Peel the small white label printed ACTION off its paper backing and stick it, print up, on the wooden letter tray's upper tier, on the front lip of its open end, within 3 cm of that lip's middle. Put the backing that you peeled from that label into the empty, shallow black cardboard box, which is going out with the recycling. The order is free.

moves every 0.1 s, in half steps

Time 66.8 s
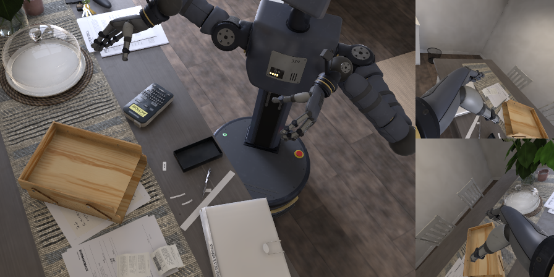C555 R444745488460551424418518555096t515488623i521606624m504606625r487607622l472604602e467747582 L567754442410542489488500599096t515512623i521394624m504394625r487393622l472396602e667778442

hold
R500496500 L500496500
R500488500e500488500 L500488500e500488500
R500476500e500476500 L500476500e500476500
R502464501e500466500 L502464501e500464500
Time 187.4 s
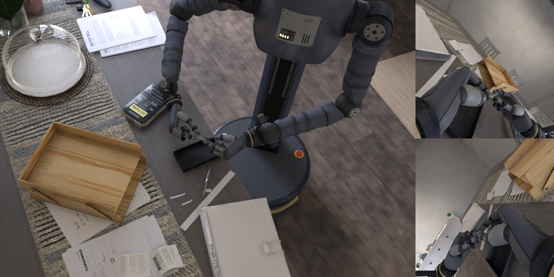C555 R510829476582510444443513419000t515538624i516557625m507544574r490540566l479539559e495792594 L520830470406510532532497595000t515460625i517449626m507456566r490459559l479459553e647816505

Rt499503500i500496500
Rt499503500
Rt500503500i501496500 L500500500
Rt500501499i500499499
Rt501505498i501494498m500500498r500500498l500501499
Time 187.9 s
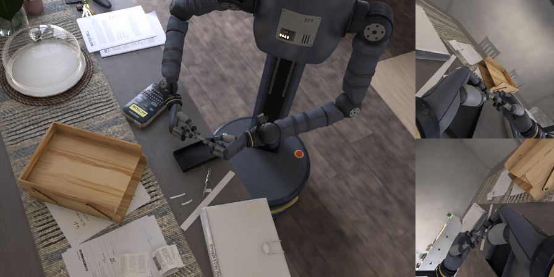C555 R510829476582510444443513419000t515541624i516554626m507544574r490540566l479539559e495792595 L520830470406510532532497595000t515460625i517449626m507456566r490459559l479459553e647816505

R501498498502500505500t501506498m500500497r500500497l501501497 L497498501497498497500
R501496498505502513500m500500497 L499496502495498491500
R502496501507502518500m500500497r500500497l501500498 L501496503493498486500
R502496501510502522500m500500497r500500497l500500498 L499496502492498483500
R502494501511504525500m500500497l500500498 L499496502491498481500
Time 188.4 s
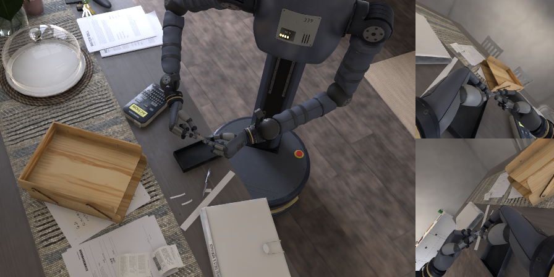C555 R510829476579525444440510420000t515542624i516553625m507544569r491540561l479540555e490787595 L520830470407522530530499595000t515459624i517449626m507456566r490459559l479459553e642818518

R503494499512504527500m500500497r499500497l500501498 L499496502490496478500e463496560
R504496500513504525500 L500496500490496478500e471494542
R503496499512504523500 L500496500492498479500e478496525
R503496499509502519500m500501499r500501499l500501499 L499498502494498484500e482498516
R503496499506502516500 L498498499494498489500
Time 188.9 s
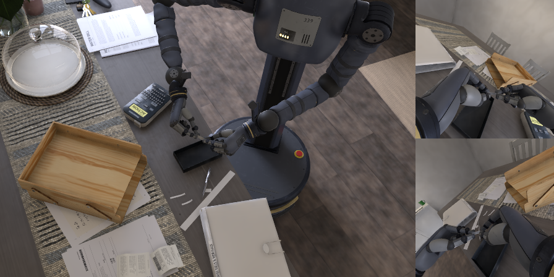C555 R510829476570546445436505423000t515542624i516553625m507544566r490541559l478541553e477775593 L520830470412540525528501596000t515459624i517449626m507456566r490459559l479459553e635817529

L498498499497498492500t502493497i501506498m500500499r500499499l500500499e493498506
R500500500501500503500
R500500500
hold
Rt502506498i501493497r500501499 Lt501491497i500508497
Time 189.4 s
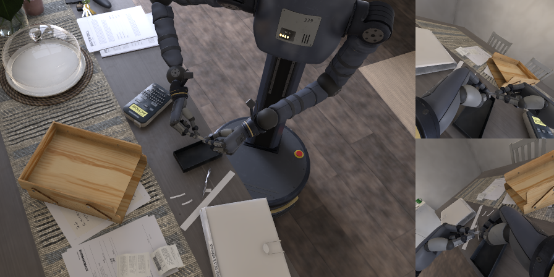C555 R510828476568549445436504423000t515542624i516553625m507545565r490541558l478541553e475773592 L520830470413543524527501596000t516459624i517449626m507456565r490458558l478459552e634816529

Rt502508497i502492496m500500499l500500499 Lt501490497i501510497m500500499r500499499
Rm500500498r500501498 Ll500499499
Ri501492497 Lt502489497m500500498r500499499
Rr500501499
hold
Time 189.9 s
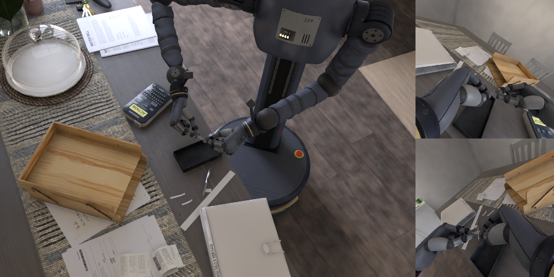C555 R510828476568549445436504423000t515543623i516553625m507545564r490543557l478541552e475773592 L520829470413543524527501596000t515460625i517450625m507456563r490457557l478458552e634816529

hold
R497500501
R495500502
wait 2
L503500499
hold
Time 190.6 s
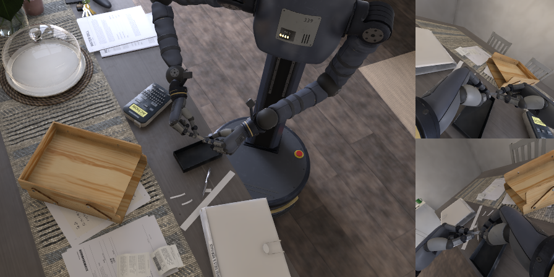C555 R509829476568548445436504423000t515542624i517553625m507545564r490543557l478541552e475773592 L520829470413543524527501596000t515460625i517450625m507456563r490457557l478458552e633816529

R499498502
R497498503
R495498502
R495500502
hold
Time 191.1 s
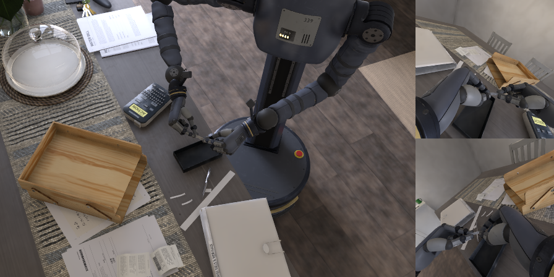C555 R509828476568549445436504423000t515542624i517553625m507545564r490543557l478541552e476773592 L520830470413543524527501596000t515460625i517450625m507456563r490457557l478458552e633816529

hold
hold
R491498505
R483498510
R477496514
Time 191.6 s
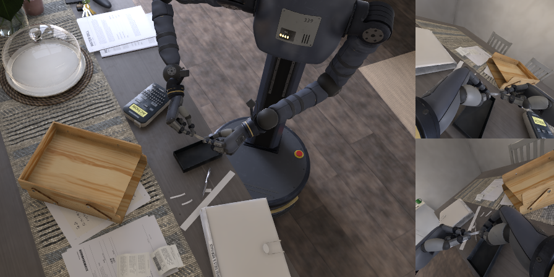C555 R506828478568549445436504423000t515542624i517553625m507545564r490543557l478541552e476772594 L520830470413543524527501596000t515460625i517450625m507456563r490457557l478458552e634816529

R472496514 Lt502488495i501507497m500499500r500500499l500500499
R472496514
R475496511
R481498509
R486498507
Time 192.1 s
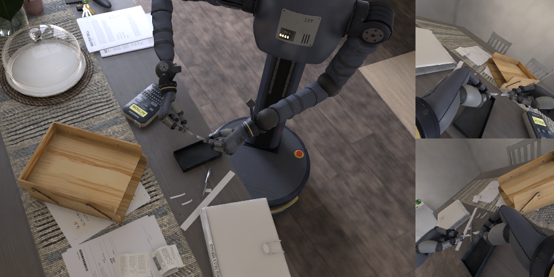C555 R500827481568549445436504423000t515542624i517553625m507545564r490543557l478541552e477770597 L520830470413543524527501596000t515460624i517450625m507455563r490457556l478458551e634816529

hold
hold
hold
Lt502488496i500505498
Rt502507498i501493498m500500499l500501499
Ri501494498 Lt502489497
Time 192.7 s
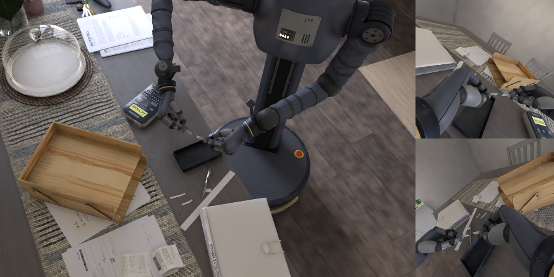C555 R499827481568549445436504423000t515542624i516553625m507545563r490543556l478542551e478770598 L520830470413543524527501596000t515460624i517450625m507455563r490457556l478458551e634816529

Rt502506498 Lt502490497i501504499
Rm500500501l501500500 Lr500500501l501500501
Rl501499501 Lm500501501
Ri501495498
R503504499501498503500 L503498499506504501500e513504475
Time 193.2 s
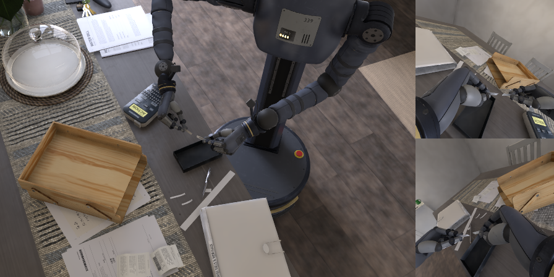C555 R499827481568549445436504423000t515542624i517553625m507545564r490543557l478541551e478770598 L520829470413543524527501596000t515459624i517449626m507455564r490457557l478458552e634816529

R506508496501496507500r500500501 L504498495514508502500
R510512493501494512500 L507500490523512501500t502492497e527504433
R512514492501492513500 L507500488531516503500
R512518492501492513500 L509500489533518504500e531496413
R512516492501492513500 L508500491534518502500e530490411
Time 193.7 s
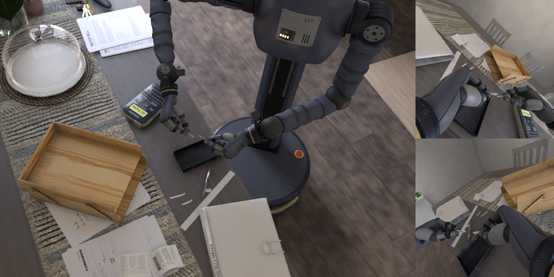C555 R501830480567555449440499420000t515542624i517553625m507545564r490543557l479541552e475770594 L522829469415535540537484592000t515459624i517449626m507456564r490457557l478458552e640817512

R512516492503492514500 L508500491532518501500e523488418
R512516492503490514500 L507500488532516501500e514486432
R512516492501490513500 L507500490533516504500e506486446
R512516492501492513500 L507500490533518504500
R514516493503492514500 L508502492532518501500
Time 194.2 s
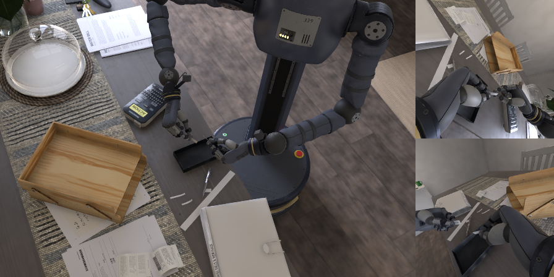C555 R505836478562564456448492415000t515542624i517553625m507545564r490543557l479541552e471770588 L524829467424515563552456573000t515459624i517449626m507456564r490457557l478458552e644813495

R512516492503492514500 L508500491532516501500
R512518492501492513500 L508500491533516504500
R511520494501492513500 L506500492533518504500
R513524495503490514500 L505500493533518504500
R512528492503490514500 L506498492533516504500
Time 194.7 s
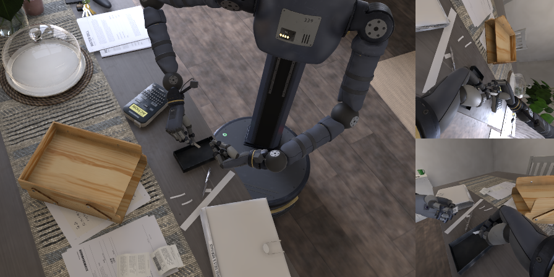C555 R508841476557573462456487411000t515542624i517553625m507545564r490543557l479541552e468770581 L526828465435492575563439548000t515459624i517449626m507456564r490457557l478458552e638810488

R512534492501492513500 L508502492532516501500
R513536495501492512500 L507502494531516503500
R511532496502494510500 L504500495525514502500
R506524496501496507500 L503500497517510501500
R503512499500498504500
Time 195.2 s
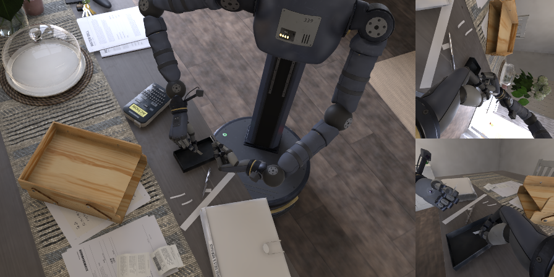C555 R510850475552579466463484408000t515542624i517553625m507545564r490543557l479541552e468774576 L528827464445471578569431523000t515459624i517449626m507456564r490457557l478458552e631807484

hold
L499498502500500500500
hold
R501500498 L500500500
hold
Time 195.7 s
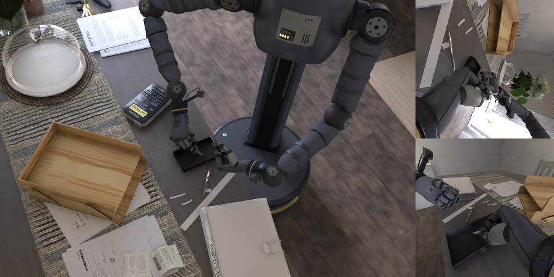C555 R510850475551579466464484408000t515542624i517553625m507545564r490543557l479541552e468775576 L528827464445471578569431522000t515459624i517449626m507456564r490457557l478458552e631807484

Rt500503499i500497499
Rt500499500i500499500
Rt500498500i500502500
Rt500497500i500503500
Rt501497500i500504500
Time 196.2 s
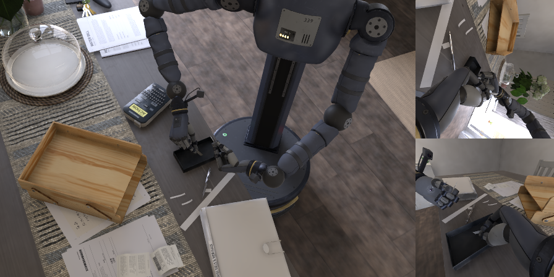C555 R510850475551579466464484408000t515540624i517555625m507545564r490543557l479541552e468775576 L528827464445471578569431522000t515459624i517449626m507456564r490457557l478458552e631807484

Rt500492500i499507500m500500502r500500502l500499502
Rm500498504r500498503l501498503
Rt500494500i499504500m500498505r500499503l500499505
Ri499502500m500500503r500497504l500499504
Rm499500502r500498504l500500504
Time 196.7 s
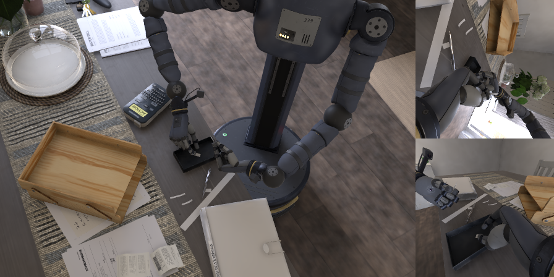C555 R510850475551579466464484408006t515531624i515562625m507543569r490541562l478539557e468775576 L528827464445471578569431522000t515459624i517449626m507456564r490457557l478458552e631807484

Rm499500502l500500502
Rr500500502l500500502
Rm500500502
Rm500500502r500501501
Rm500500502r500501501
R497494503495498502500m500500502
R492482508489494504500
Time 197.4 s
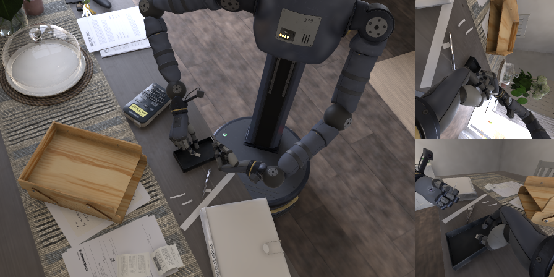C555 R510850475551579465464483408007t515531624i515563625m506543572r490540566l478539560e469775577 L528827464445471578569431522000t515459624i517449626m507456564r490457557l478458552e631807484

R491470511483488508500m500501502
R484460512477482512500
R483460514474480515500
R485464513473480517500e586552562
R494470508473482517500
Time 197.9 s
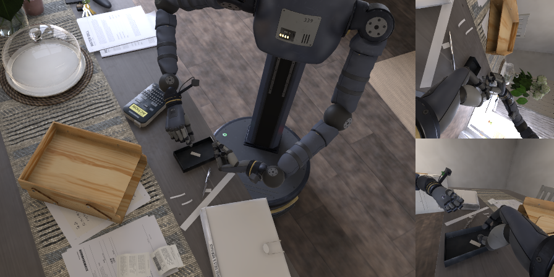C555 R507841477548577458479464409008t515531624i515563625m506544574r490540566l478539560e484783593 L528827464445471578569431522000t515459624i517449626m507456564r490457557l478458552e631807484

R500474504471482516500
R504474500471480516500
R505476498472480514500
R508478497474480515500
R511478496474480515500
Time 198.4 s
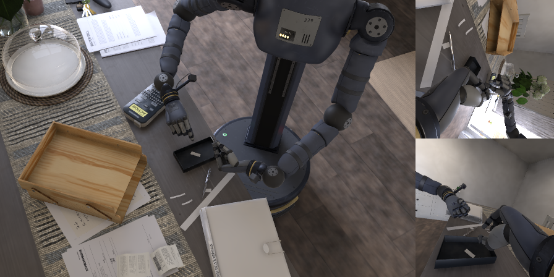C555 R507834478546571447504438421008t515531624i515563625m506544574r490540566l478539560e498794595 L528827464445471578569431522000t515459624i517449626m507456564r490457557l478458552e631807484

R509478495471480516500
R510480498471480516500
R510480498474480515500
R511480496474480515500
R509480495474480515500e509520475
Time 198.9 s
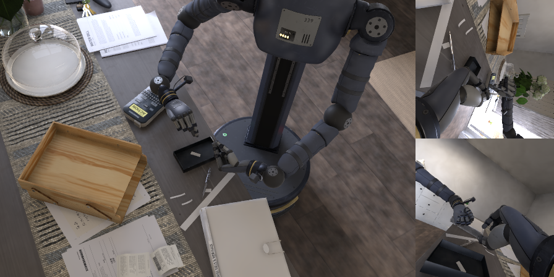C555 R510828477546563438528423442008t515531624i515563625m506544574r490540566l478539560e502799591 L528827464445471578569431522000t515459624i517449626m507456564r490457557l478458552e631807484

R508480497474480515500
R508480497471480516500
R509480495471480516500
R509480495474480515500
R509480495474480515500
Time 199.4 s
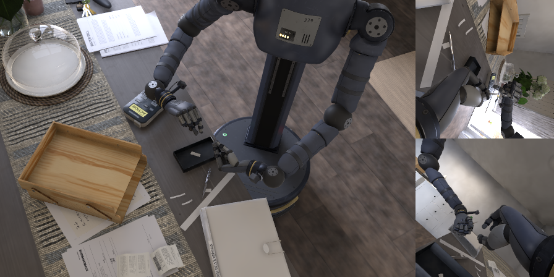C555 R512822475550554432546417467008t515531624i515563625m506544574r490540566l478539560e502803584 L528827464445471578569431522000t515459624i517449626m507456564r490457557l478458552e631807484

R511482496473480517500
R511484496473480517500
R511486494474480515500
R515492491474480515500
R519500486473480517500
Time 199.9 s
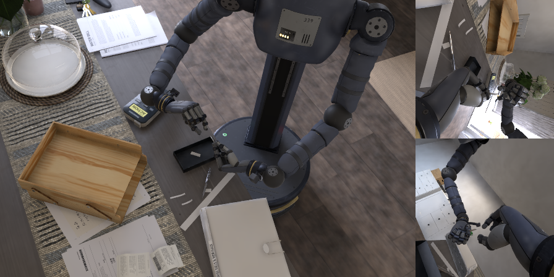C555 R515818474556543429562422501008t515531624i515563625m506544574r490540566l478539560e499804576 L528827464445471578569431522000t515459624i517449626m507456564r490457557l478458552e631807484

R525512483473480517500
R528518482477482514500
R522518485483488510500
R513512490489492506500
hold
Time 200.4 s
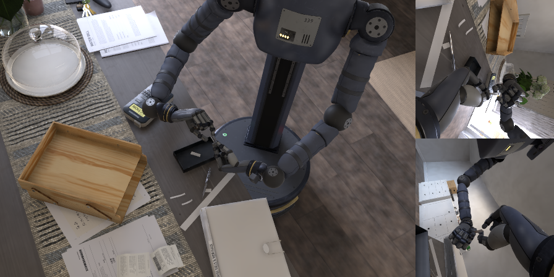C555 R521821470561536430568431524008t515531624i515563625m506544574r490540566l478539560e499807567 L528827464445471578569431522000t515459624i517449626m507456564r490457557l478458552e631807484

hold
hold
R504498500t500503500i501496500
R507498499
hold
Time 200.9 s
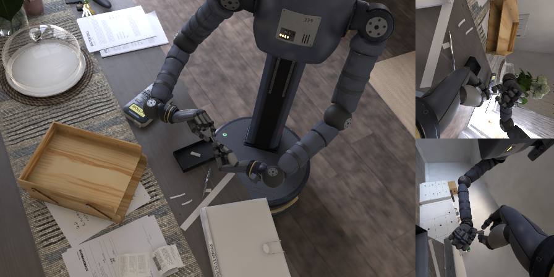C555 R522821469561536430569432525003t515533624i516560625m506544574r490540566l478539560e499807567 L528827464445471578569431522000t515459624i517449626m507456564r490457557l478458552e631807484

Rt500503500i500496500
hold
Rt500503500i500496500
Rt499503500i500496500
Ri500496500
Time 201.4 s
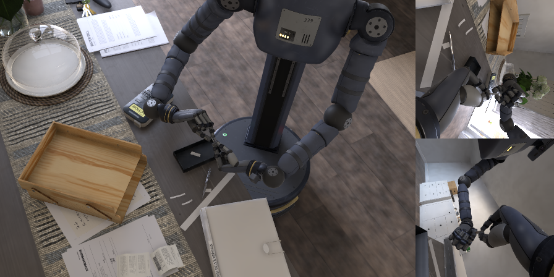C555 R522821469561536430569432525000t515537624i516554626m506544574r490540566l478539560e499807567 L528827464445471578569431522000t515459624i517449626m507456564r490457557l478458552e631807484

Rt500503501i501496500
Rt500503501
Rt500504500
Rt500503499i500497499
Rt501506497i501492497m500500498r500500498l501500498
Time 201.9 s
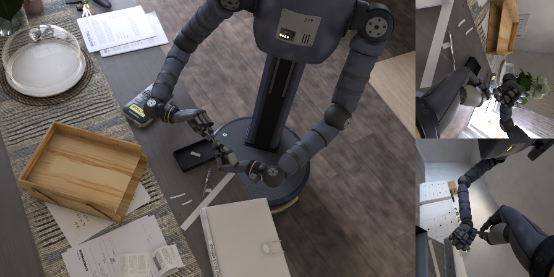C555 R522821469561536430569431525000t515540625i517552626m506544574r490540566l478539560e499807567 L528827464445471578569431522000t515459624i517449626m507456564r490457557l478458552e631807484

Rt501507497i501491497m500500497r500500497
Rm500500497l501500497
Rm500500497r500500497
Rm500500497r500500497l500500498
Rm500500497l500500498
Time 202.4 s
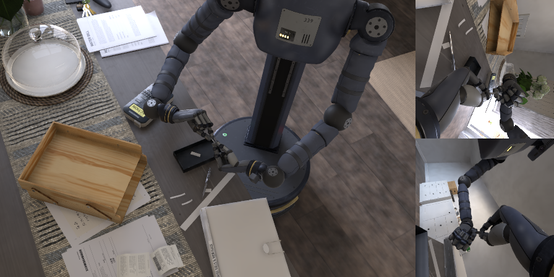C555 R522821469561536430569431525000t515540624i517551625m506544569r491540561l479539556e499807567 L528827464445471578569431522000t515459624i517449626m507456564r490457557l478458552e631807484

Rm500500497r500500497l500501498
hold
Rm500500497r499501498l500501498
Lt501494498i500505498m500500501
Lt500498500i500502500m500500501
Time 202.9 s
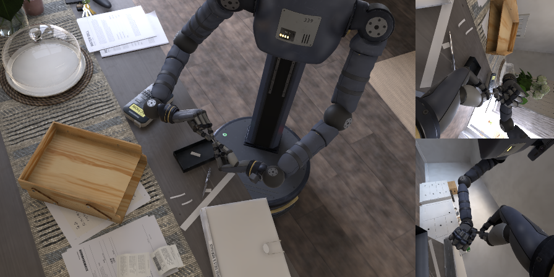C555 R522821469561536430569431525000t515540624i517551625m506544565r490541558l478541553e499807567 L528827464445471578569431522000t515460624i517449625m507456564r490457557l478458552e631807484

Rm500501499r500501499l500501499 Lt500501500i500499500m500500499
Lt500501500i500497501m500500499
Lt500503499i500497500
Lt501504500i500496500
Lt500510500i498486500m500501505r500500503l500500502
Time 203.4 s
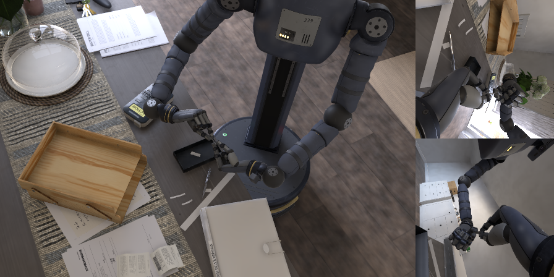C555 R522821469561536430569431525000t515540624i517551625m506545564r490542557l478542552e499807567 L528827464445471578569431522000t515464624i517447626m507456564r490457557l478458552e631807484

Lt500508500m500501507r500500504l501502505
Li499491499m500501507r500501504l500501503
Li500498499m500501504r500500503l501502504
Li500501499m500500502r500500502
Lm499500502r500500502l501501503
Lr500500502l500500502
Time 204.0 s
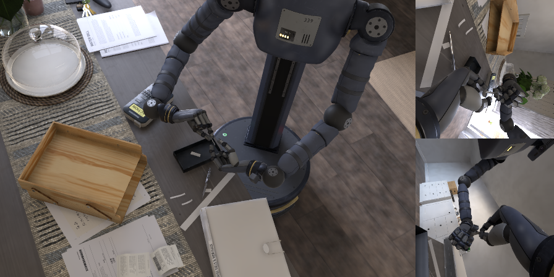C555 R522821469561536430569432525000t515540624i517551625m506545564r490542557l478542552e499807567 L528827464445471578569431522010t515471624i515435625m507457572r490458563l479461558e631807484

Lm500499502r500501502
Lm500499501
hold
Lr500501501
R500498500500502500500
R490486507503508499500e507500518 L503502499
R481476514506516496500 L503506497
R473476508507526494500 L507508494
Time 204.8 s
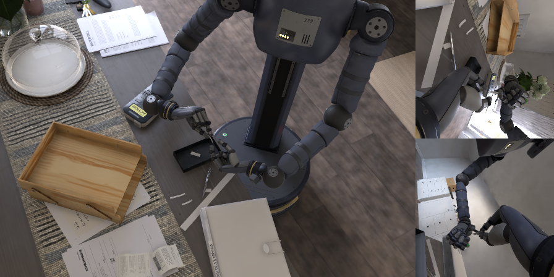C555 R520818470557537427569430519000t515540624i517551625m506545564r490542557l478542552e500807570 L529828463445471578569431522010t515471624i515435625m506456574r490459566l479461559e631807483

R469480497510532493500 L509506495
R464486487510534491500 L513506495
R465492480510534491500 L515504496
R467494477510536491500 L514502497
R467494477510536491500 L514500497
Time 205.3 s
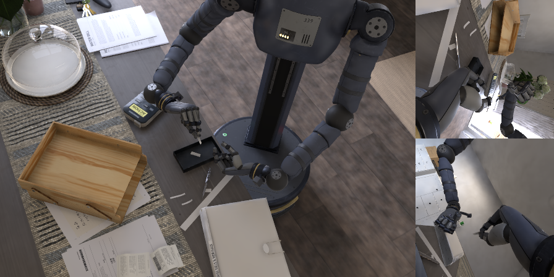C555 R511815467538541417566425494000t515540624i517551625m506545564r490542557l478542552e505807578 L531829462445471578569431522010t515471624i515435625m506456574r490459566l479461559e633808483

R465494476510536493500 L515498500
R465494476510536493500e526506509 L515498500
R467492477510536493500 L515498500
R467494477510536491500 L516496498
R467494477510534491500 L516496498
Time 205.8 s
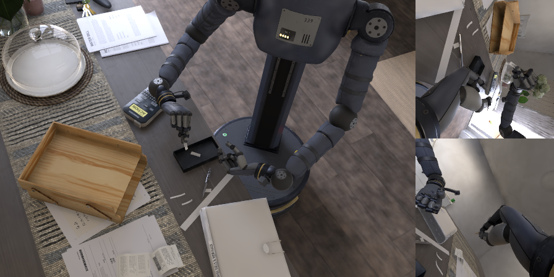C555 R500814460510548413552423464000t515540624i517551625m506545564r490542557l478542552e510807581 L536829462445471578569431522010t515471624i515435625m506456574r490459566l479461559e637808484

R466494474510534493500 L515496500
R466494474510536493500 L515498500
R466494474510536493500 L515498500
R463496475510536491500 L515496500
R462496472508534492500 L513496499
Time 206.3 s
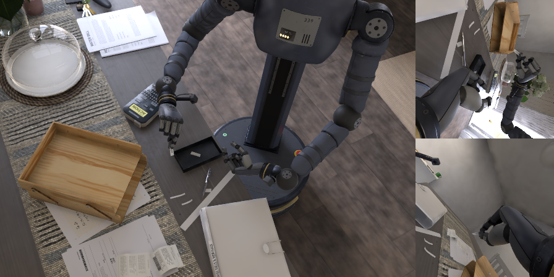C555 R489813453487556418531424443000t515540624i517551625m506545564r490542557l478542552e505805582 L540828462445471578569431522010t515471624i515435625m506456574r490459566l479461559e640809485

R466494474503530493500 L512498499
R466502478507528494500e381426487 L512498499
R462510481509528495500e402436475 L511498500
R453518477514532493500e425454461 L513498501
R448516473512534492500e451472452 L515498500
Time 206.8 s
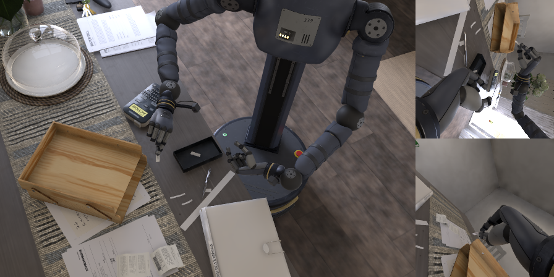C555 R478814447470563428510427432000t515540624i517551625m506545564r490542557l478542552e481791577 L543827462445471578569431522010t515471624i515435625m506456574r490459566l479461559e643810485

R447516472512536492500e470488450 L516498498
R447516470510536493500e484502447 L515498500
R447516470510536493500e495512446 L515498500
R446518468510534491500e506520441 L515496500
R445534465510534491500e518530438 L516496498
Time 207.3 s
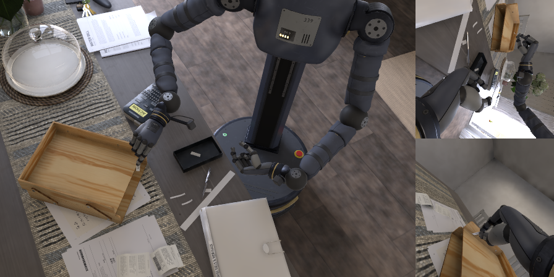C555 R463819440454572448481435427000t515540624i517551625m506545564r490542557l478542552e477791562 L547826462445471578569431522010t515471624i515435625m506456574r490459566l479461559e647810486

R445548465510530493500 L513498499
R458548471508522497500 L512498499
R471538481503514497500
R488520493 L504498502
R496504498500502500500
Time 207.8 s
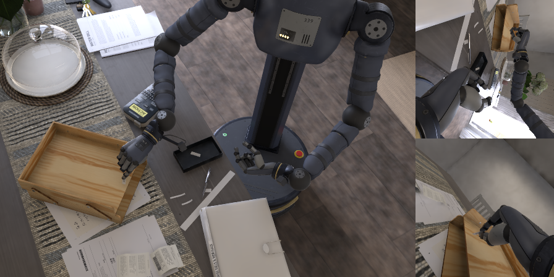C555 R453830434449577460466440428000t515540624i517551625m506545564r490542557l478542552e483798551 L550826462445471578569431522010t515471624i515435625m506456574r490459566l479461559e649810486

hold
hold
R501512498
R501522498
R500522500
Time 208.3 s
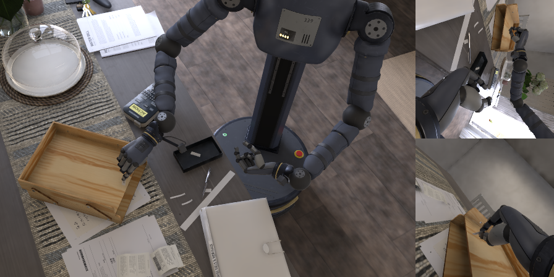C555 R453832433449576460466440428000t515540624i517551625m506545564r490542557l478542552e484799551 L550826462445471578569431522010t515471624i515435625m506456574r490459566l479461559e649810487

R500516500
R500512500
R500508500
hold
hold
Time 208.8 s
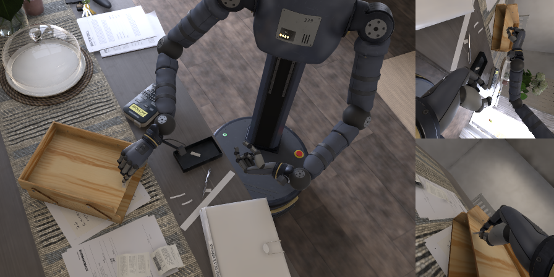C555 R453835433449576460466440428000t515540624i517551625m506545564r490542557l478542552e485800550 L550826462445471578569431522010t515471624i515435625m506456574r490459566l479461559e649810487

R500500500
hold
Rt501506499i501494498
Rt500502499i500498499
Rt500499500i500501500
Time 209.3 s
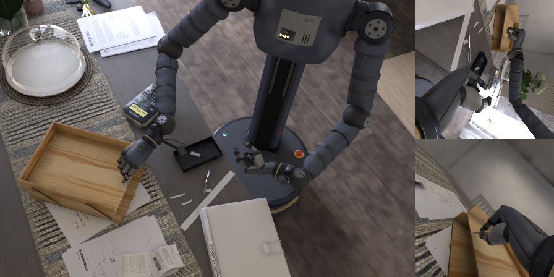C555 R453835433449576460466440428000t515540624i517551625m506545564r490542557l478542552e485800550 L550826462445471578569431522010t515471624i515435625m506456574r490459566l479461559e649810487

Rt500498500i500502500
Rt500497500i499503500
Rt500496500i499504500
Rt500495500i499508500m500500502r500500503l500499502
Rm500497505r500499504l501498505
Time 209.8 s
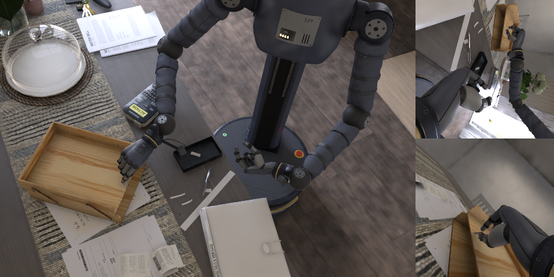C555 R453835433449576460466440428000t514535624i516555625m506545564r490542557l478542552e485800550 L550826462445471578569431522010t515471624i515435625m506456574r490460566l479461559e649810487

Rm500499504l500499503
Rt501500500r500500502l500500503
Rm500500502r500500502l500500502
R501504503504500500500m500500502
R500508504507500499500m500500502r500500502l500500501
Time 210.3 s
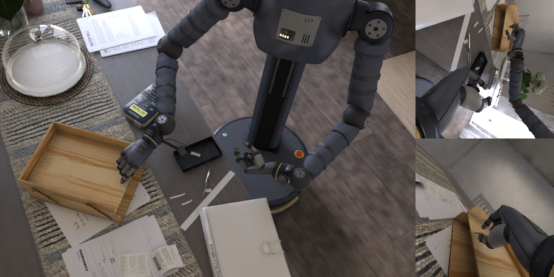C555 R453836434449577461465441427004t515533624i516561625m506543570r490541563l478540558e485800550 L550826462445471578569431522010t515471624i515435625m506456574r490459566l479461559e649810487

R501508503511500496500m500500502r500500502l501500501
R501510503512500497500m500500502r500500502
R500508504514500497500m500500502
R501506507515500496500m500500502r500499501l500499501
R503504508512500497500
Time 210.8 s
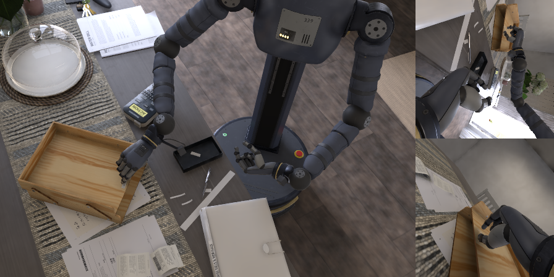C555 R453838435452582470464450421004t515533624i516561625m507543573r490541565l479540559e482797549 L550826462445471578569431522010t515471624i515435625m506456574r490459566l479461559e649810487

R504502511510500498500
R505500513508500497500t500499500
R504500515508500497500
R503496514t500498500
R502494510503500499500
